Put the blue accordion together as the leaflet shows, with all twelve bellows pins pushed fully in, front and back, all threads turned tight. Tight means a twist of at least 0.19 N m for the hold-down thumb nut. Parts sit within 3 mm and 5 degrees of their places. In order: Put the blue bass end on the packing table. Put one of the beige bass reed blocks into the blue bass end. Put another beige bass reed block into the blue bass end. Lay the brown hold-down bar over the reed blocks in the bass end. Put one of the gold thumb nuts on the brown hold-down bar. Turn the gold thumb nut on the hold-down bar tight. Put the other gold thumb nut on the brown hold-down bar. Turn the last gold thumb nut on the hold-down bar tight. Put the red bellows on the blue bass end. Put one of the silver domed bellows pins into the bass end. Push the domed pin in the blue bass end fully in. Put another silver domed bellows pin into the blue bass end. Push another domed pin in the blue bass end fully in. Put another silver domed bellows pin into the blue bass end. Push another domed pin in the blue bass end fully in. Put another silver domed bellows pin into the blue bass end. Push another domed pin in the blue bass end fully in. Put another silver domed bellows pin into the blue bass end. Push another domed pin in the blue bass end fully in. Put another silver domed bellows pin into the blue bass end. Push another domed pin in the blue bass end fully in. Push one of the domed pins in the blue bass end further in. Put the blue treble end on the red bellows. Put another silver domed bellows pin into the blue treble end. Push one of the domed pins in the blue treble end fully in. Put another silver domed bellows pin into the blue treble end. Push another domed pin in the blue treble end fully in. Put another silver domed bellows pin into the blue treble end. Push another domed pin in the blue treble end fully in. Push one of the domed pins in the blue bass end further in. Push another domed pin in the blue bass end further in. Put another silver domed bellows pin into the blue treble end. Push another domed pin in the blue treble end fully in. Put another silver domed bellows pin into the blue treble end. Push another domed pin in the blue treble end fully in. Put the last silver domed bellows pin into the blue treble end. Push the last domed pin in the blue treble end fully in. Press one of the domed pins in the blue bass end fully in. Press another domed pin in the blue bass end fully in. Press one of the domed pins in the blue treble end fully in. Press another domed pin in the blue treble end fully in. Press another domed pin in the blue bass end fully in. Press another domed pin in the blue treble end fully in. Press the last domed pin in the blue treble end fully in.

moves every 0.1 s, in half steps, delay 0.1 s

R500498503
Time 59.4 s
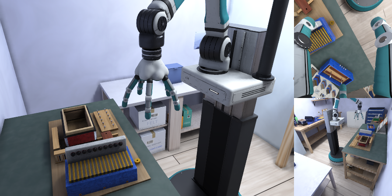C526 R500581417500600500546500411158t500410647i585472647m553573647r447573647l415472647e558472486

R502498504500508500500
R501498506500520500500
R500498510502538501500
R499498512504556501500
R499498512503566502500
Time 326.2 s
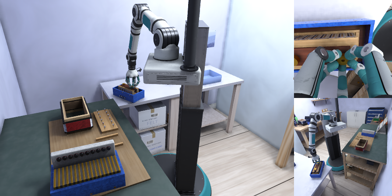C526 R466680682500600499469499405017t500482647i519494641m511513646r491511652l483494640e488530635

R506502502501610498500m489490492r518478484
R506502502501610498500l498500501
R507502500501610498500
R507502500500610497500i499501500m487489491r517476483l501500500
R507502497500610497500
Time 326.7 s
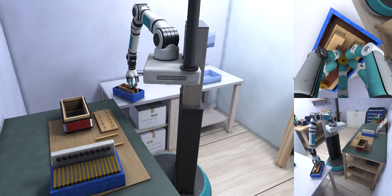C526 R466680683499600500403499474017t500482647i520493641m512513647r491511652l480494641e488530635

R507502497500610497500
R507502497498610499500
R505502496498610499500m487491492r516477484
R505502496498610499500
R503502495498610499500
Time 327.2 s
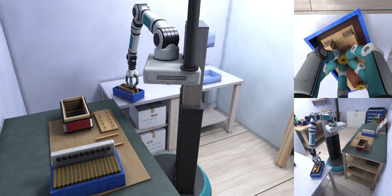C526 R466680683499600500426500567016t500481647i520494641m512513646r491510651l482494641e488530635

R503502495498610499500i498500499m487492493r515479485l499500500
R503502495498610499500
R502502494498610499500
R502502494500610500500
R501502496500610500500t500515492i497500499r516479485l501500500
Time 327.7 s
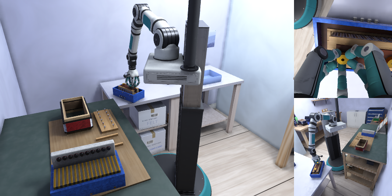C526 R467680683500600500517500599016t500480648i520493641m511512646r491509651l481494641e488530635

R501502496500610500500
R498502496499610502500
R497502498499610502500
R498502499500610500500
R497502500500610500500i499499499m489494494r516479485
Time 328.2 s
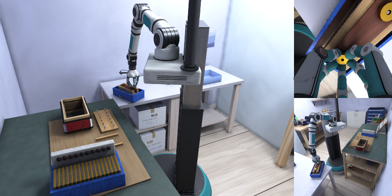C526 R467680682501600500592500540016t500480648i519493641m510512646r490509651l482494641e488530635

R497502500502610501500
R497502500502610501500i500498500m490495494r516479485l499500500
R499500502502610501500
R498500503502610501500t500515492i498499499m491492493r519479483l500501500
R498500503502604501500t500516491i497501498m490492493r518474481l502501499
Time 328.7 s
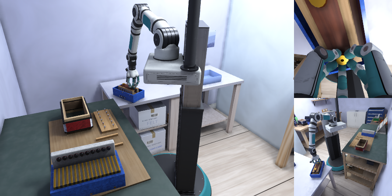C526 R467680682501600499588499453017t500481647i519492641m509513646r491512652l481494641e488530635

R498502503502568501500t500517491i498503499m491491493r515469480
Rm493491494r511466479
Ri501502501r508464479l503501498
Rm494491495r507463479
R501498498500500500500
Rm495492496
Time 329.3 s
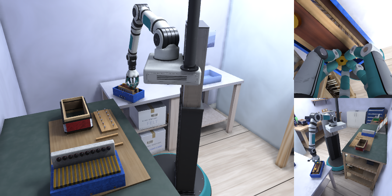C526 R467680682501600499564498423017t500481647i518494640m508512646r496516652l482495640e488530635

R500498500
Ri499500500m496493496r507464479
R501498498500500500500
hold
Ri500501499m497492495l502501499
hold
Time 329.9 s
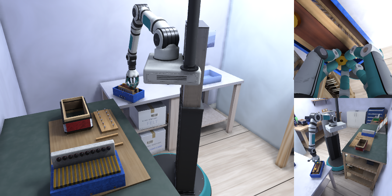C526 R467680682501600498564497424017t500480647i518495640m508512646r496515652l482494640e488530635

Rt500517491i500501500r509466480
Rt500508496m499497498r506484492l501501500
Rt500500499i500499501m500500501r499500500l501500500
Rt500499500m500501500r499501498l499500500
Ri501499500
Rt500499500i502499500m500501499r499501498l498499500
Rt500499500m501501500r498501499l498499500
Rt500495499i506498501m503505500r496503499l494498501
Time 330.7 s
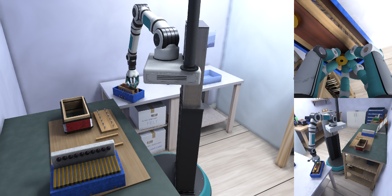C526 R467680682501600498564498423021t500478648i519494641m509514646r495517650l480494640e488530635

Ri509497503m506507500r496501498l490497504
Ri509497505r495501498l490496505
Rt500499500m504504501r494502498l492497505
R500498500503490502500t500501500r494504499
R499500502505472503500r496503499
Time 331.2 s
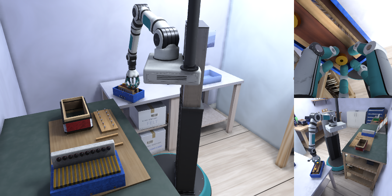C526 R467680682501600498564498423032t500473647i529491645m514520646r489518648l470490645e488530635

R499500502503444502500i500500501l500500501
R499498502502416501500i499500501l502501501
R500498500500400500500i498500501
R501498498500394500500i497501500l503501500
R501498498500394500500i497501500l503501500
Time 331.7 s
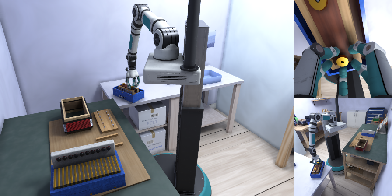C526 R466681682500600500598500481035t500475647i529491647m515521647r485521647l470490647e488530635

R501498498500394500500i497501500l503501500
R501498498500394500500i497501500l503501500
R501498498499394502500l503501500
R501498498499394502500l503501500
R501498498500394500500
